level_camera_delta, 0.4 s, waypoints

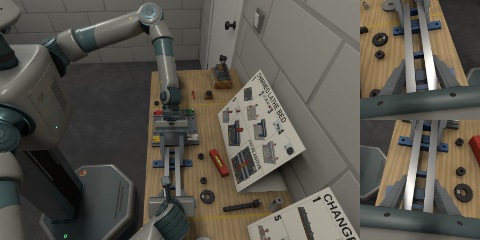R -29 720 338, -2 76 64, 100 0 3, 58. L -32 720 467, 2 71 -71, -100 -1 -3, 58. Base. Camera 769, 0 72 70, 100 0 0

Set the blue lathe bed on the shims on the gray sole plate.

R500475502500500500490 L501475502500500499490 B500500500
